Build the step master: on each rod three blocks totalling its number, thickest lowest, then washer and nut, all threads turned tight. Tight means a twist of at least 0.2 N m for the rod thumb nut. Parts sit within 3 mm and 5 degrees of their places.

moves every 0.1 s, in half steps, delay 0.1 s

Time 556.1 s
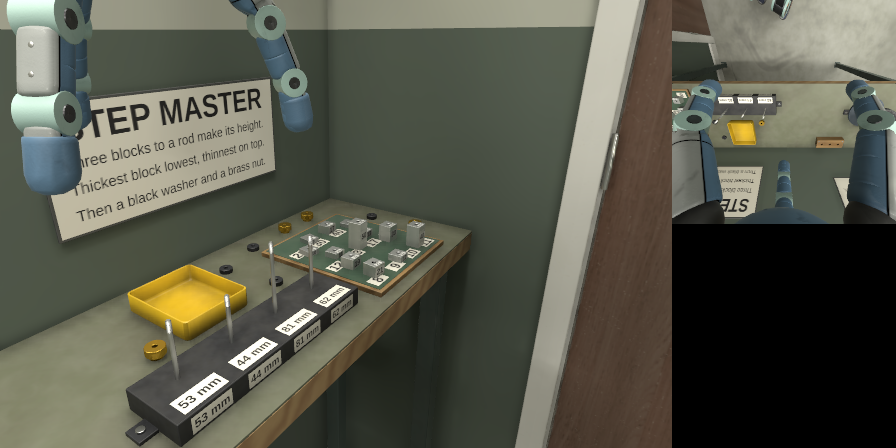C523 R477510314500600500409500459142t500418647i571541647m429541647e556440280

hold
B502499502
B506495507
B512489515
B518484523
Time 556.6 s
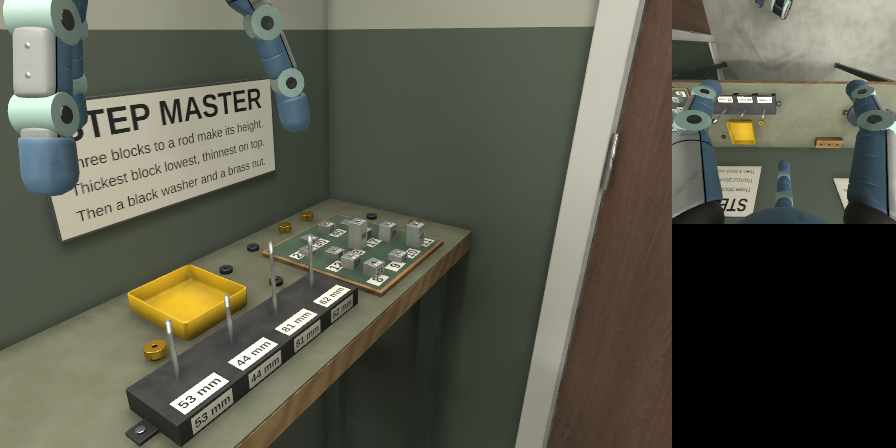C523 R476510314501600500410501457142t500418647i571541647m429541647e556441281

B524480530
B528476535
B533472540
B536469545
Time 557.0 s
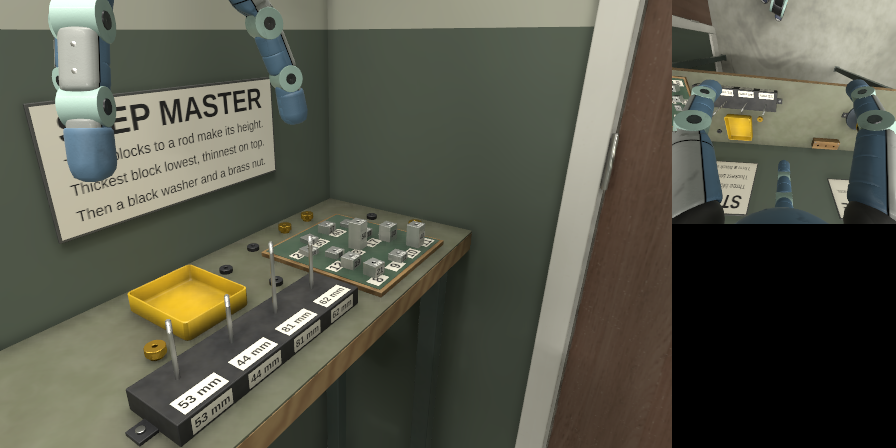C523 R476510319501600500414501449142t500418647i571541647m429541647e559440293

B539467549
B541466551
B542466551
B542466551
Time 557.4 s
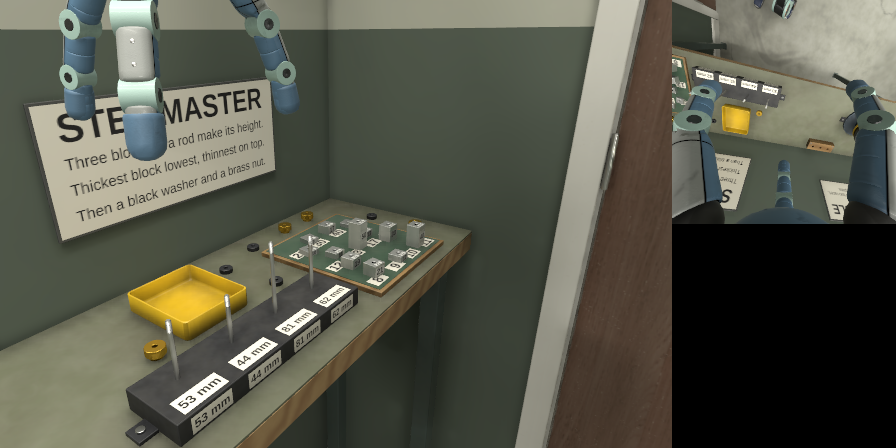C523 R476510327500600500422501437142t500418647i571541647m429541647e561440312

B540467549
B539468548
B536471544
B532474540
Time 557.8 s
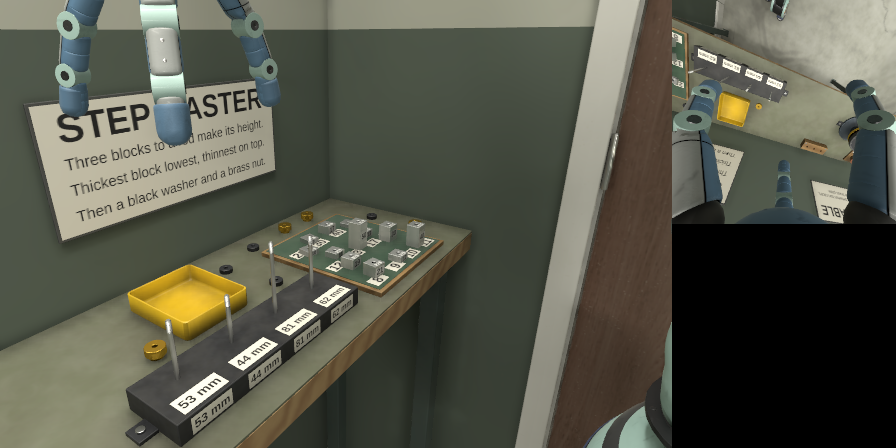C523 R473510335500600500433500426142t500418647i571541647m429541647e560440333

B528477535
B523481528
B517485521
B511489515
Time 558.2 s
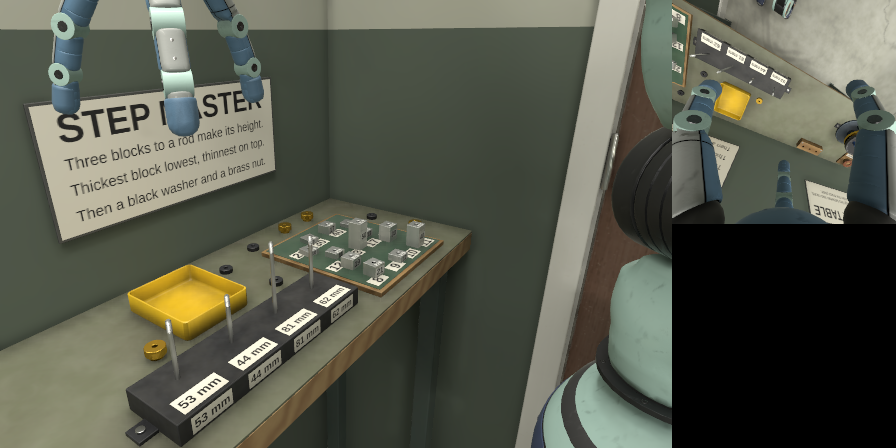C523 R471510339500600500440500420142t500418647i571541647m429541647e557440347

B505495507
hold
hold
hold
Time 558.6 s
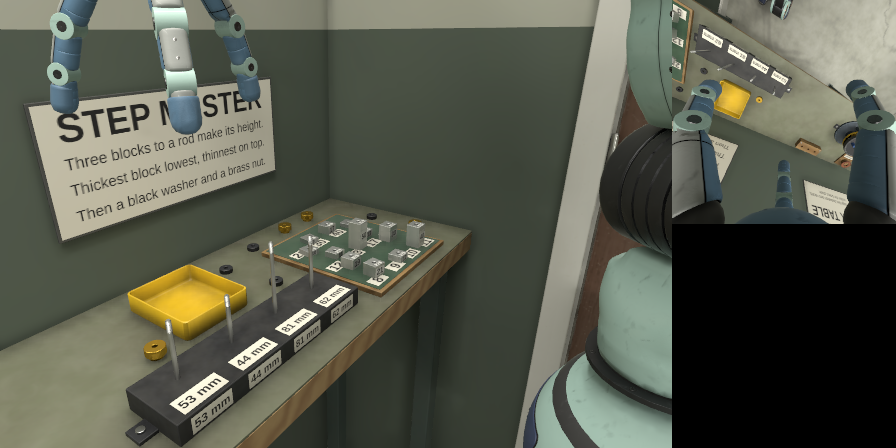C523 R471510340500600500442500419142t500418647i571541647m429541647e556440350

hold
R508504514t500502500i498499500m502499500
R517512528500502500500t500512500i490494500m510494500
R530522553500506500500i490494500m510494500
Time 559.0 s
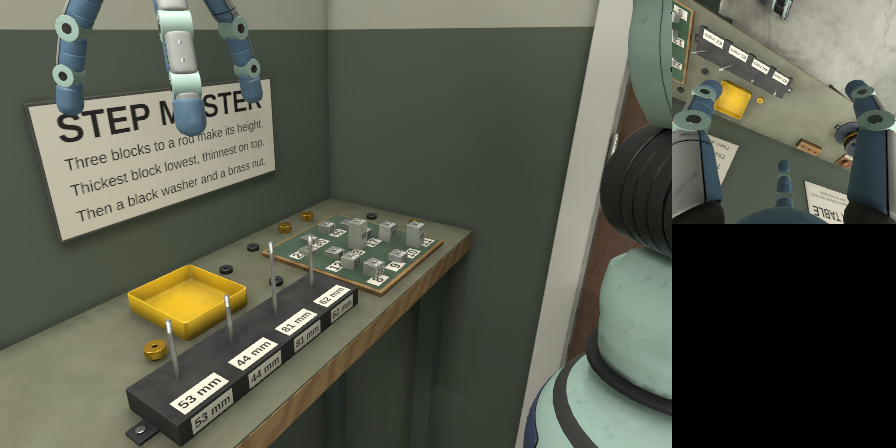C523 R472511342500600500442500419142t500420647i569540647m431540647e557440350

R543530576500510500500t500510499i491495499m509495499
R555536595500514500500t500507499i491495499m509495499
R557540600502516499500t500505500i496498500m504498500
R558542602502518499500t500505500i496497500m504497500
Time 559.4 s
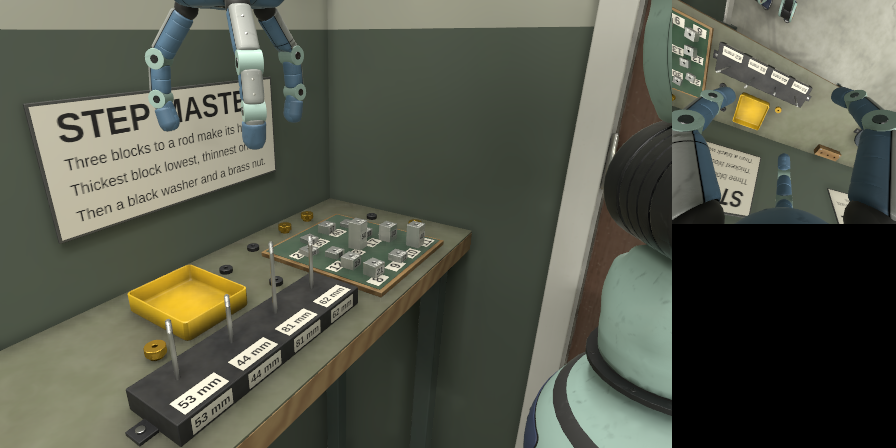C523 R481518359500600499435500424114t500434646i556532646m444532646e565439352

R558542604502518499500t500500501i496497501m504497501
R561542605502520499500t500507502i482489500m518489500
R561542605502520499500t500502500i499500500m501500500
R559542606502520499500t500504500i497499500m503499500
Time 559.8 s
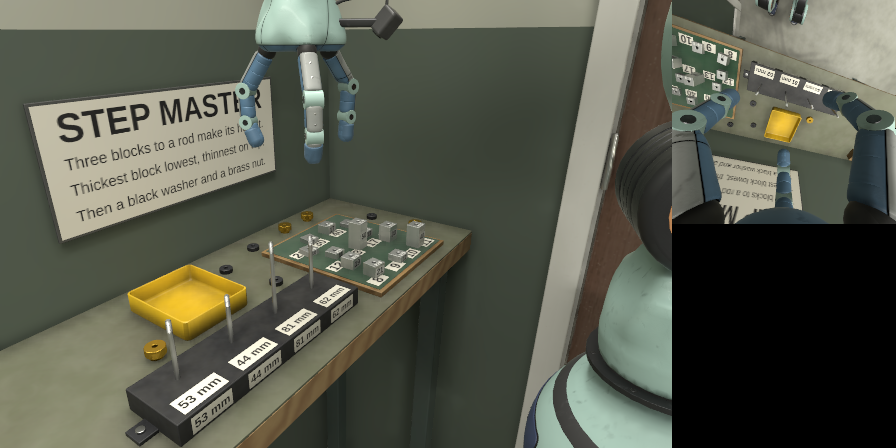C523 R494527381500600499425499434095t500439648i546526647m454526647e570438351

R559542606502522499500t500500499i507505500m493505500
R558542604502522499500i504503499m496503499
R558544604504520499500
R558544604504518499500
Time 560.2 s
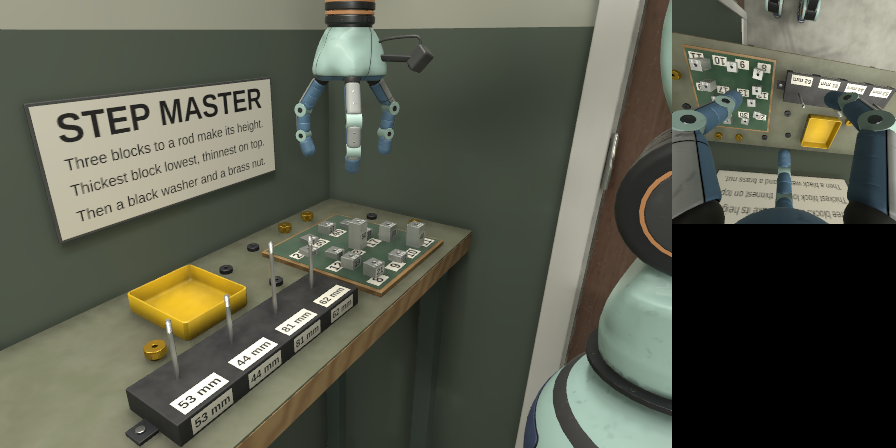C523 R507536404500600499415499447103t500440647i551530647m449530647e568438352

R558546602502516499500i501500500m499500500
R555552595502514499500
R546558583502512499500
R533556558
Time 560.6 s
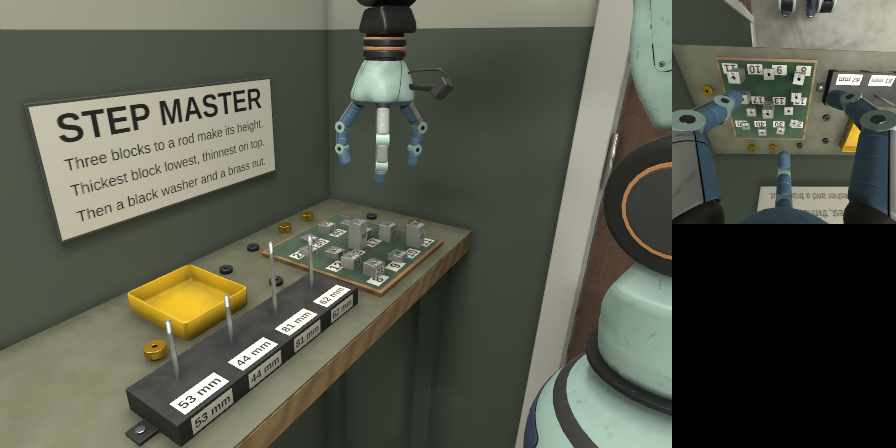C523 R519547425499600499410499457105t500440647i552530646m448530646e561441361

R519548533502504499500
R508532514
R500518504
R498508501
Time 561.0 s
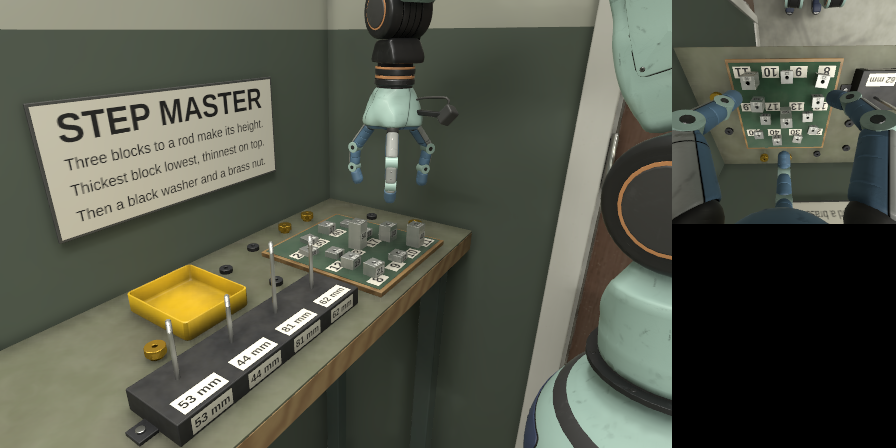C523 R523556431499600499409499459105t500440647i552530647m448530647e558443370

hold
R500500500
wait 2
R497500503t500512500i489494500m511494500
R493502505500502500500
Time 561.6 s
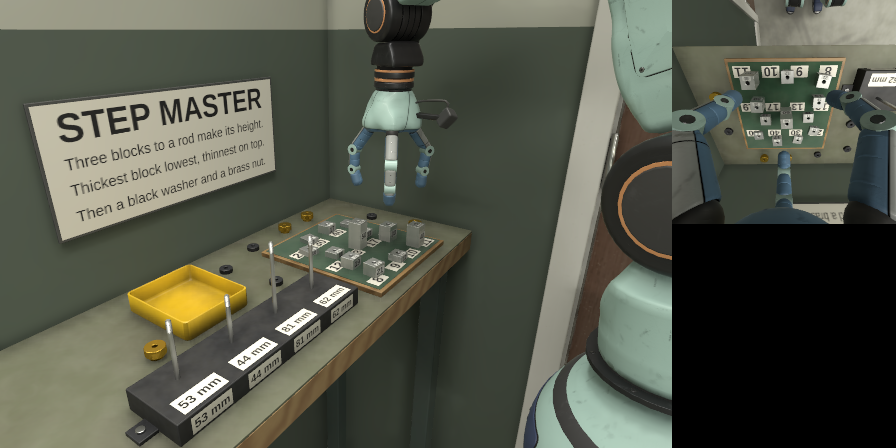C523 R522556432499600500409499459104t500440647i552530647m448530647e557444370

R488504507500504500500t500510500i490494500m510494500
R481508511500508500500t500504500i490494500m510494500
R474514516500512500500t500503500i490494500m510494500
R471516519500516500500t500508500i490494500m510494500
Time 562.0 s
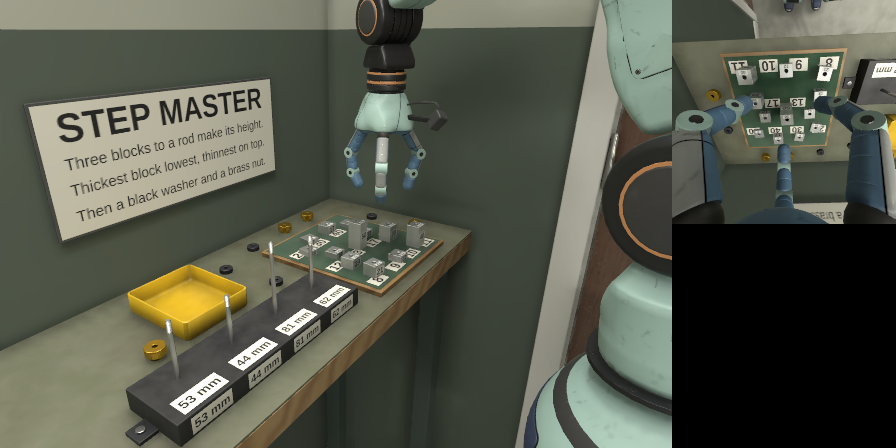C523 R519558434500600500407499464075t500452647i538522647m462522647e556445372

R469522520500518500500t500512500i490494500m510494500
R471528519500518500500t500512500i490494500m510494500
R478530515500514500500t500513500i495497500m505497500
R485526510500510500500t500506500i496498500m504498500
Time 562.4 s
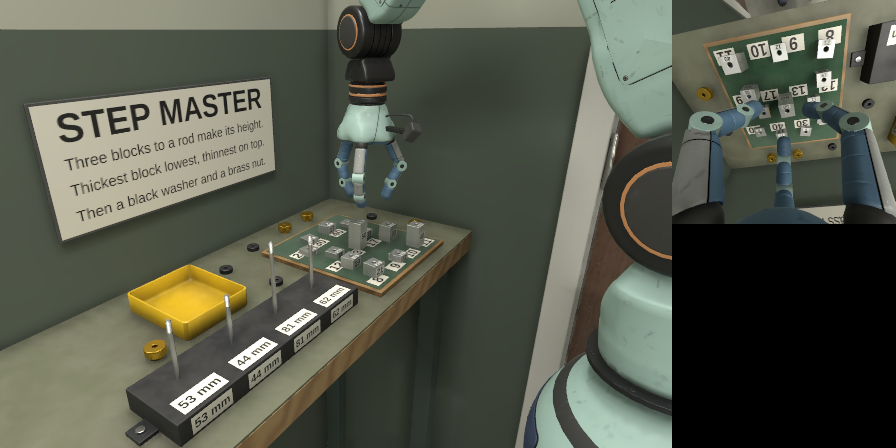C523 R513563438500600499403500476048t500465647i527515647m473515647e551449378

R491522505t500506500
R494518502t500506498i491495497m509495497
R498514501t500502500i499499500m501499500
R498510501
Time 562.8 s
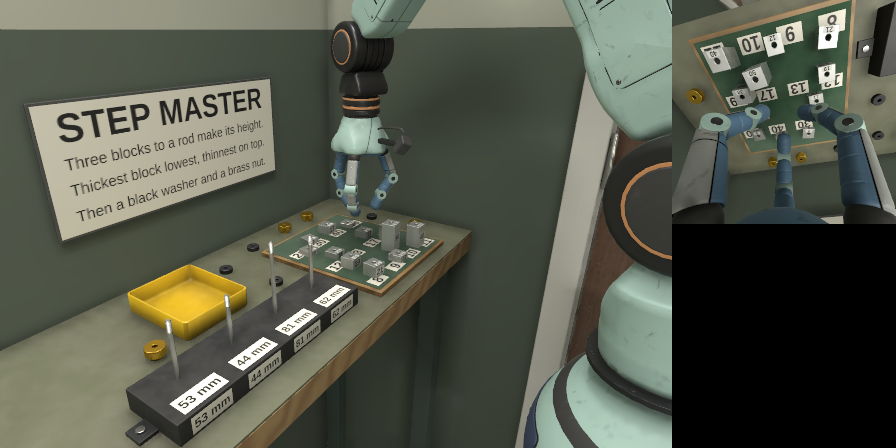C523 R511568439500600499402500479034t500474646i521512646m479512646e548451382

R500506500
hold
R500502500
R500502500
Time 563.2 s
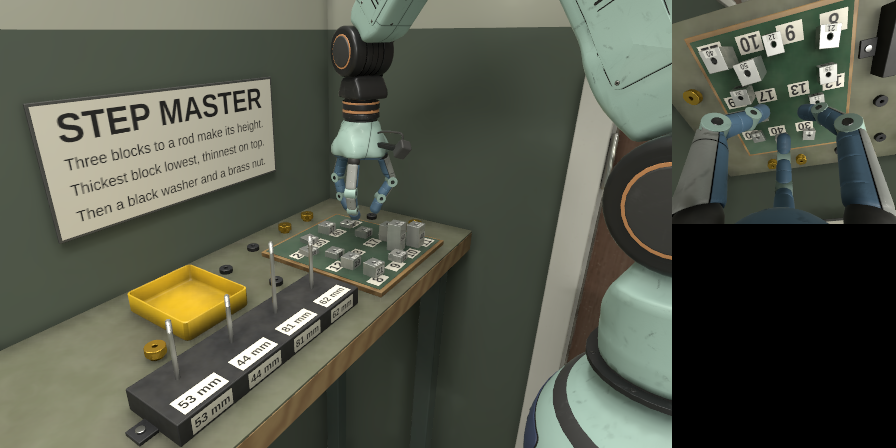C523 R511569439500600499402500479038t500473647i523513647m477513647e548452383

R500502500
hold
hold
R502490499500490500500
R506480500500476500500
